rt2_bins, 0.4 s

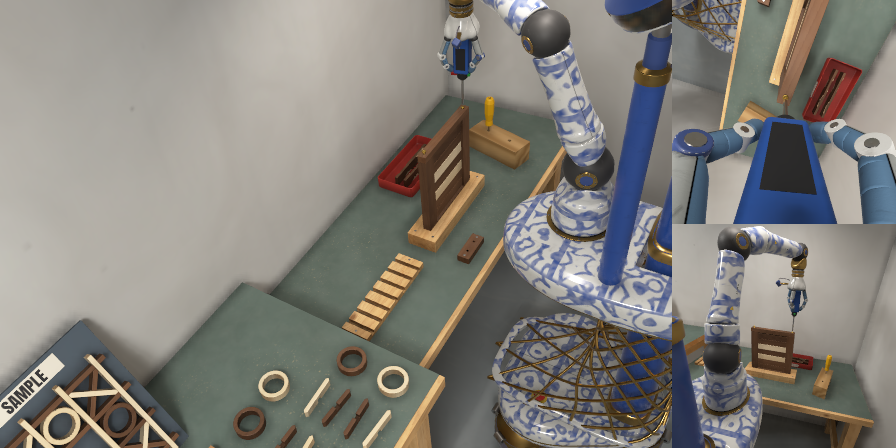R 458 -168 452, 0 -1 -100, 98 -20 0, 40, tips 0 -27 146, 23 19 145, -25 9 146. Base. Camera -240 1208 1395, 49 -53 -69, -82 -55 -15

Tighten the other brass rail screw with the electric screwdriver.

0 128 133 148 128 128 126 211 128 128 128 129 127 128 128 129 128 128 128 128
